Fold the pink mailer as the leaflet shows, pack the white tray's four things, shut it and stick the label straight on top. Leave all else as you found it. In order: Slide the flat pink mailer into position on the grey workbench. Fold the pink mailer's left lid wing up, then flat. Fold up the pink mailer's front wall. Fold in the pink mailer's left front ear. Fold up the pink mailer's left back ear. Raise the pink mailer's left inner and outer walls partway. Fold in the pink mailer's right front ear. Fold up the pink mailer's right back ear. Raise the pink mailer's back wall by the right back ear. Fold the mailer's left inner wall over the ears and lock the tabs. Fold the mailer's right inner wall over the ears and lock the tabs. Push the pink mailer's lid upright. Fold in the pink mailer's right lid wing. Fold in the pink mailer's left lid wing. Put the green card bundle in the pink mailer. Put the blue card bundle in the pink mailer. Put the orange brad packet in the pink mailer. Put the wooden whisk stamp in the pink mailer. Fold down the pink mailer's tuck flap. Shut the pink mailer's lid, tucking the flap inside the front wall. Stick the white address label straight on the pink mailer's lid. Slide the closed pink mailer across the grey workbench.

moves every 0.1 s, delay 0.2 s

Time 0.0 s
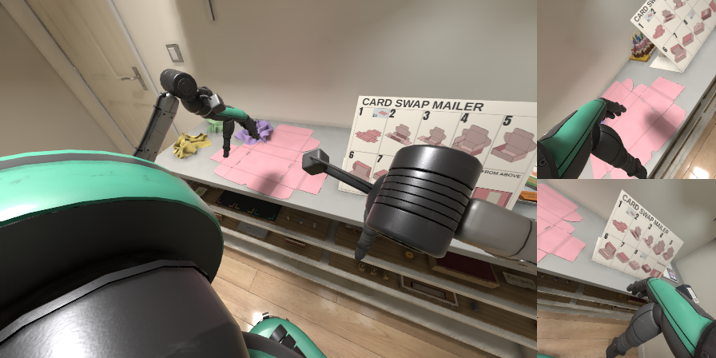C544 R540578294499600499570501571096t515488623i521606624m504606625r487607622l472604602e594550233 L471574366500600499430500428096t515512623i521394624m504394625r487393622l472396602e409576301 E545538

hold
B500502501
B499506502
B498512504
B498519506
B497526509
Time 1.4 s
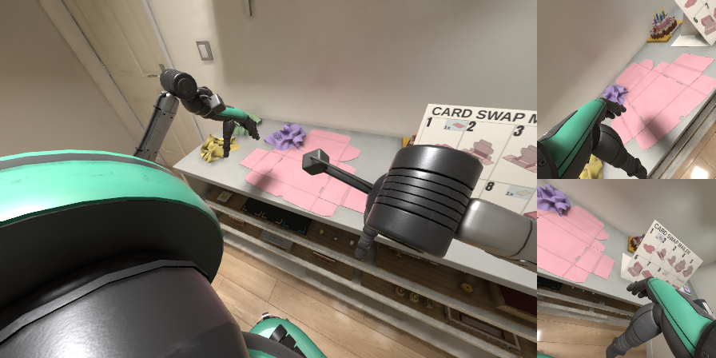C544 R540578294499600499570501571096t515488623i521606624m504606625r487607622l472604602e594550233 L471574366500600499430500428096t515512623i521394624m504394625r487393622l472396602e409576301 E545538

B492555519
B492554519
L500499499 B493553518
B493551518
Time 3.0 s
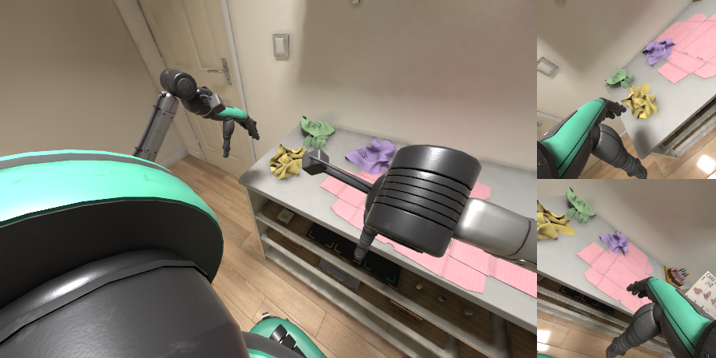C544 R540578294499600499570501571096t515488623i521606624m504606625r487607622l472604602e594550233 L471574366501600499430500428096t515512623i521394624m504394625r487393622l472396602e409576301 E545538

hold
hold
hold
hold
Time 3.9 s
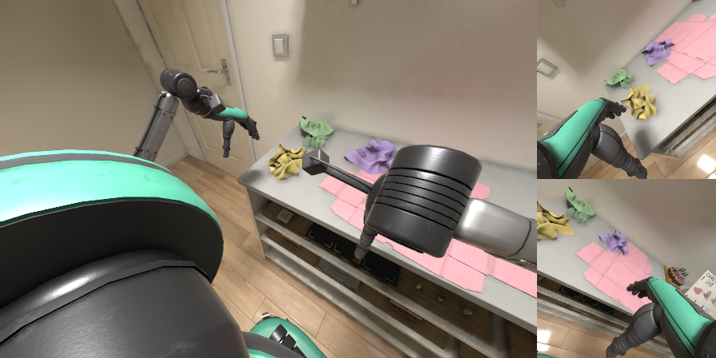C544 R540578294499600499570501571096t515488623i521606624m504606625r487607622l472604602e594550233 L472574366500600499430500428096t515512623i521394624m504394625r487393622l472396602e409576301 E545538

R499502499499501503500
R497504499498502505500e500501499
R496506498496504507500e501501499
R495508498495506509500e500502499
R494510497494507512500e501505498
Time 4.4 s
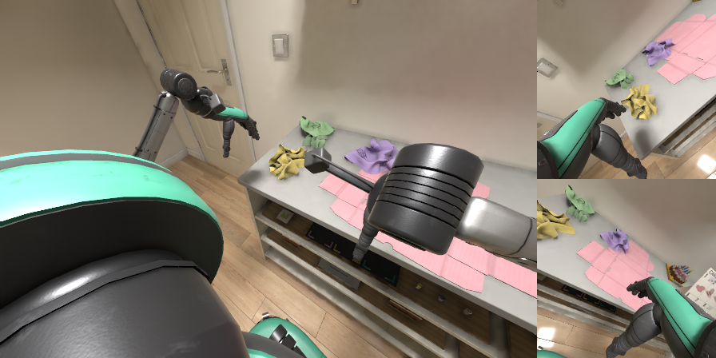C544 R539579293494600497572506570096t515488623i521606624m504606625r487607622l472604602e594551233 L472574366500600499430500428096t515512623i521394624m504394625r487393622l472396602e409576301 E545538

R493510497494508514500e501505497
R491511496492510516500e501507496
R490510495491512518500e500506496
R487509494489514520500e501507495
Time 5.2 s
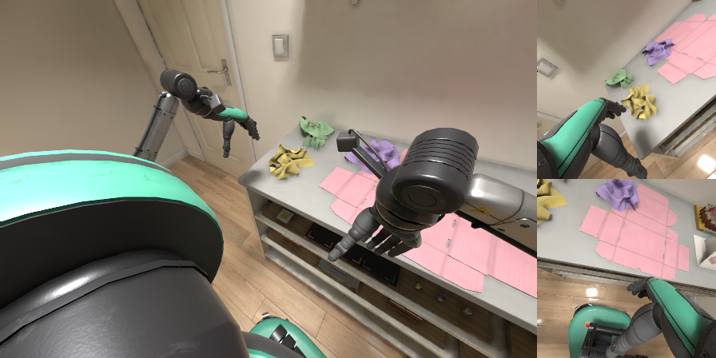C544 R529587289447583484575555537096t515488623i521606624m504606625r487607622l472604602e594556230 L472574366500600499430500428096t515512623i521394624m504394625r487393622l472396602e409576301 E545538

R483493497479524528500e501510493
R484488499477525528500e500510493
R486484502474526529500e500511492
R489479505471527531500e500512491
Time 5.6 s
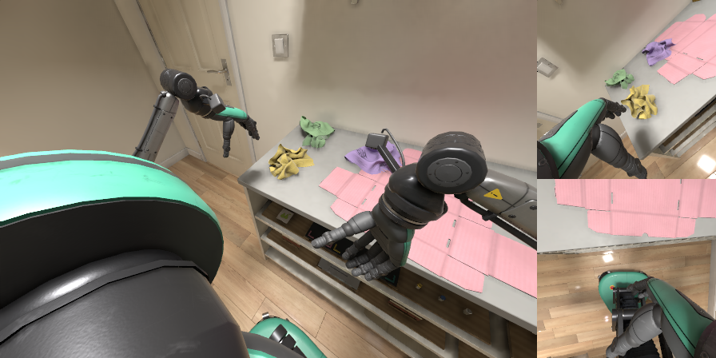C544 R520584288415552488553585494096t515488623i521606624m504606625r487607622l472604602e595560227 L471574366500600499430500428096t515512623i521394624m504394625r487393622l472396602e409576301 E545538

R494473509468528532500e500513490
R501469514465528532500e499513490
R509466519462526534500e499513490
R518464523459524536500e499513490
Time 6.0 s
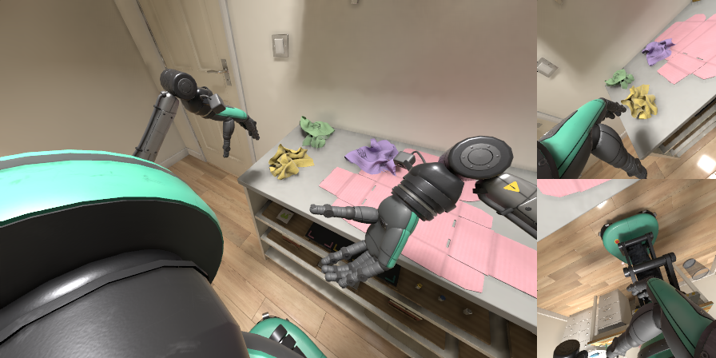C544 R515573292401511512502583445096t515488623i521606624m504606625r487607622l472604602e594565223 L472574366500600499430500428096t515512623i521394624m504394625r487393622l472396602e409576301 E545538

R528463527457522538500e499514489
R540464529456520540500e498514488
R551467532456518542500e497514487
R561471537457517545500e497514487
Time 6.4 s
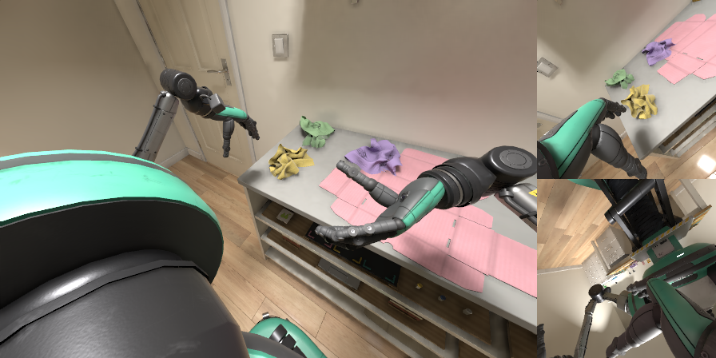C544 R525557303414482548448525418096t515488623i521606624m504606625r487607622l472604602e594570219 L471573366500600499430500428096t515512623i521394624m504394625r487393622l472396602e409576301 E545538

R563481545461520546500e496514489
R551494551469524538500e495514492
R531505551477527524500e494511495
R516513546481527512500e494510497
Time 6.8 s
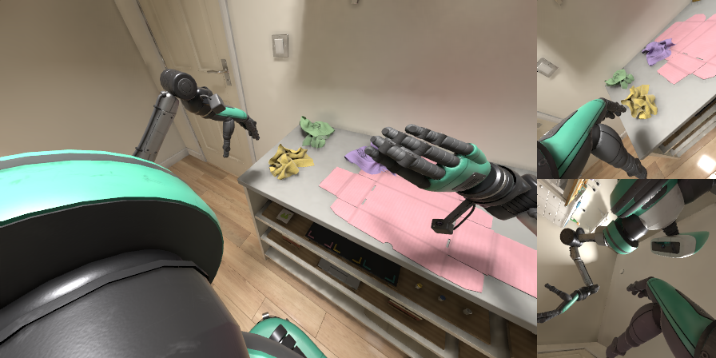C544 R550547322446477581440444444096t515488623i521606624m504606625r487607622l472604602e593575215 L471574366500600499430500428096t515512623i521394624m504394625r487393622l472396602e409576301 E545538

R510519539482527505500e494508497
R511523534483527501500e496506498
R515522528483526497500e498503498
R520519523484526491500e501500499
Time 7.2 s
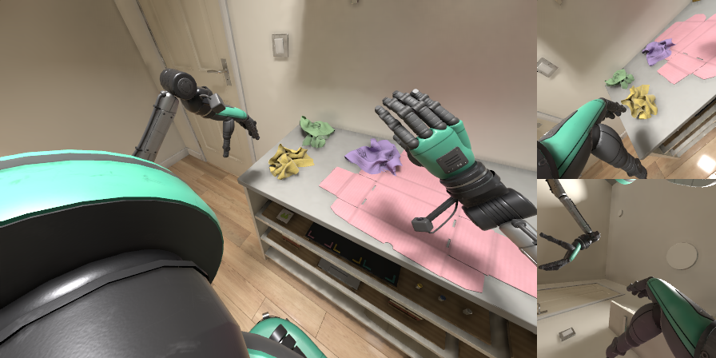C544 R559554341482497598438423486096t515488623i521606624m504606625r488607622l472604602e591578215 L472574366500600499430500428096t515512623i521394624m504394625r487393622l472396602e409576301 E545538

R524513517485526485500e504495499
R526510510485524479500
R526507503484520475500e509488500
R524507498483517472500e510487500
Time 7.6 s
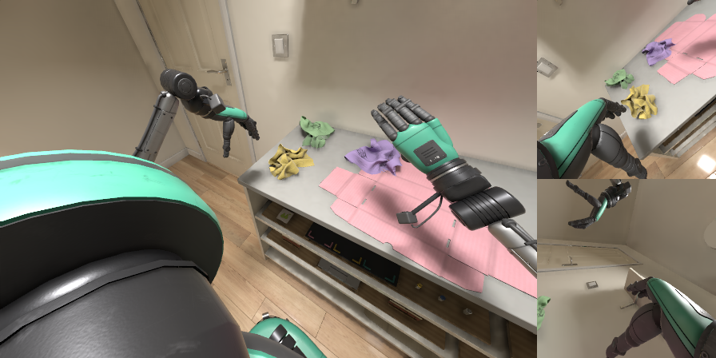C544 R569562350519519596430434527096t515488623i521606624m504606625r488607622l472604602e592576215 L472574366500600499430500428096t515512623i521394624m504394625r487393622l472396602e409576301 E545538

R519509493481512472500e509486500
R516510488479509473500e509486500
R514511484478505475500e508487500
R514513482477503479500e507489500
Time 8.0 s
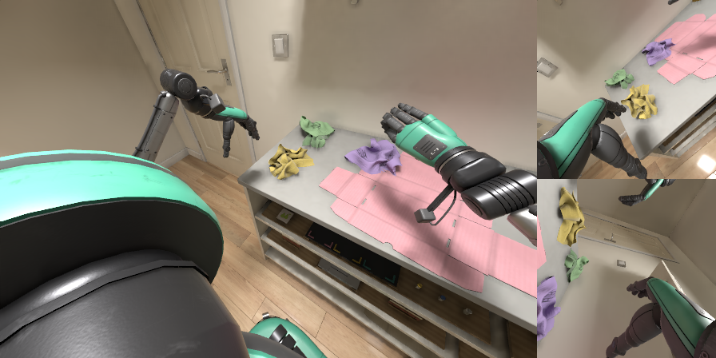C544 R580567348549528583421475555096t515488623i521606624m504606625r488607622l472604602e596570215 L472574366500600499430500428096t515512623i521394624m504394625r487393622l472396602e409576301 E545538

R516514481477502486500e505490501
R518516479477504496500e503492502
R520519478477507508500e501496502
R520520478478511518500e499499504
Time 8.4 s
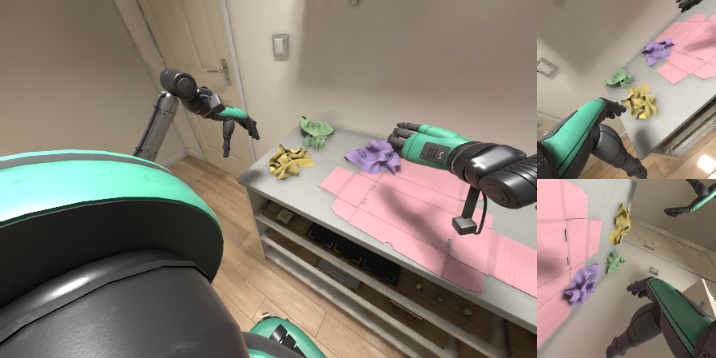C544 R586573340560538570421515560096t515488623i521606624m504606625r488607622l472604602e598567214 L472574366500600499430500428096t515512623i521394624m504394625r487393622l472396602e409576301 E545538

R518521478479514526500e498501505
R514520477480517530500e497503505
R509517477482517531500e496504504
R505513478483515530500e495504504
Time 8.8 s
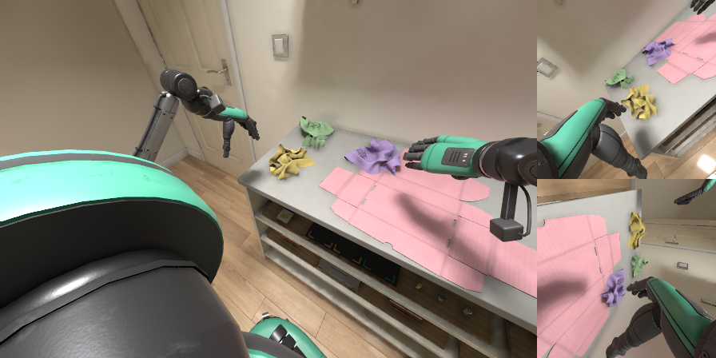C544 R594582330553572543427514567096t515488623i521606624m504606625r488607622l472604602e598567216 L471574366500600499430500428096t515512623i521394624m504394625r487393622l472396602e409576301 E545538

R501509480485513528500e496503504
R499507482487511524500e497503503
R498505485489509520500e497503502
R497502488491507516500e498502502
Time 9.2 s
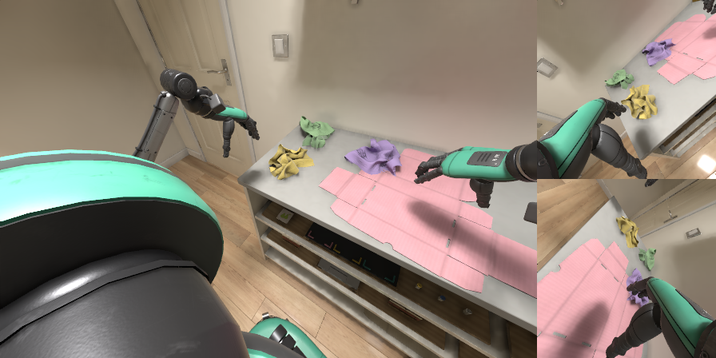C544 R594589320524596515439503579096t515488623i521606624m504606625r488607622l472604602e596569217 L472574366500600499430500428096t515512623i521394624m504394625r487393622l472396602e409576301 E545538

R497500491493505513500e498502502
R498500493495503509500
R499500496497502505500
hold
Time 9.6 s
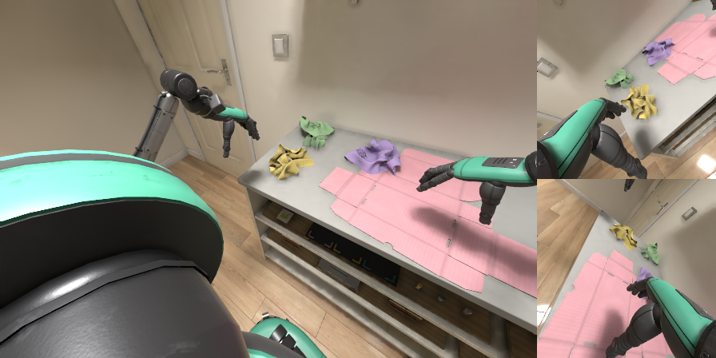C544 R592590314503600502446500584096t515488623i521606624m504606625r488607622l472604602e595569218 L471574366500600499430500428096t515512623i521394624m504394625r487393622l472396602e409576301 E545538

hold
hold
E492499
E470497
E437494
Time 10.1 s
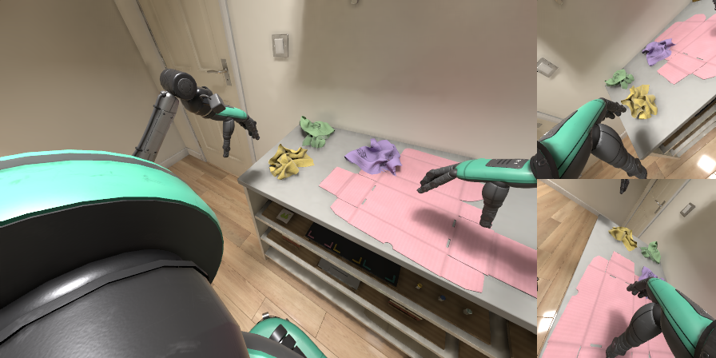C544 R592590314500600500447500585096t515488623i521606624m504606625r488607622l472604602e595569218 L471574366500600499430500428096t515512623i521394624m504394625r487393622l472396602e409576301 E545538

E402490
E376488
E365486
E370487
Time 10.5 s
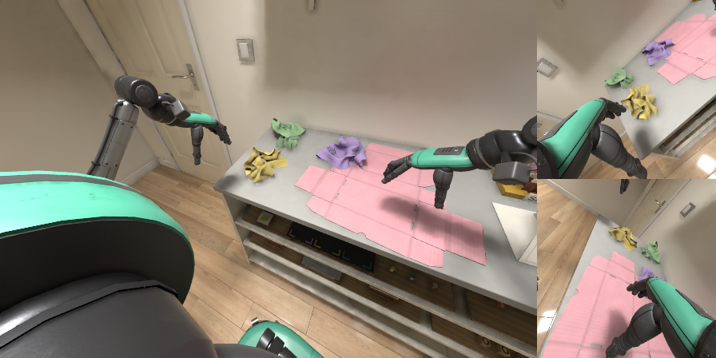C544 R567590335500600500427500568096t515488623i521606624m504606625r488607622l472604602e595570243 L437574353501600499452500413096t515512623i521394624m504394625r487393622l472396602e394576274 E530537

E391489
E425493
hold
hold
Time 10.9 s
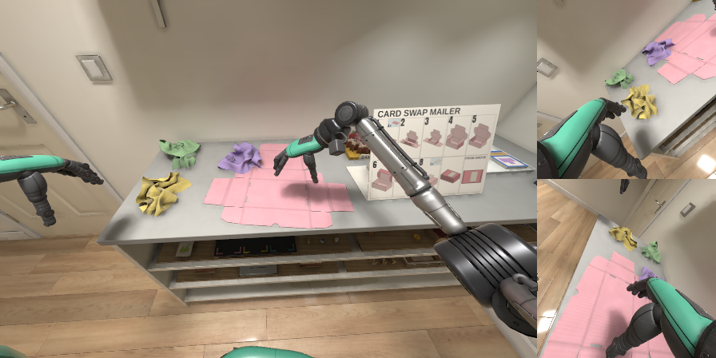C542 R505591353500600500403500523096t515488623i521606624m504606625r488607622l472604602e575570287 L383574305501600500501500400096t515512623i521394624m504394625r487393622l472396602e385577215 E500534

hold
hold
hold
hold
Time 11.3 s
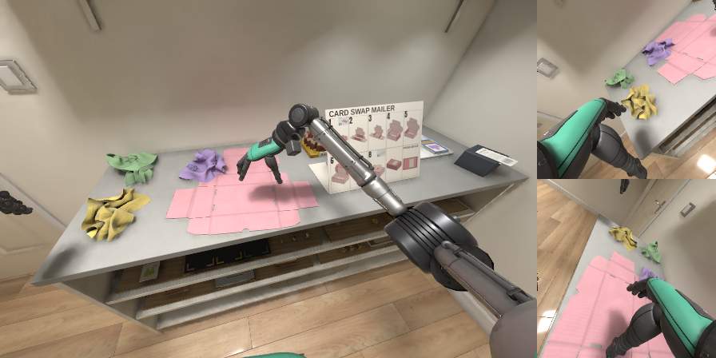C541 R493591353500600500401500513096t515488623i521606624m504606625r488607622l472604602e569570294 L376575293501600500511500401096t515512623i521394624m504394625r487393622l472396602e387577204 E494533

hold
B503501500
B510502500
B519505500
B526507500
B532509499
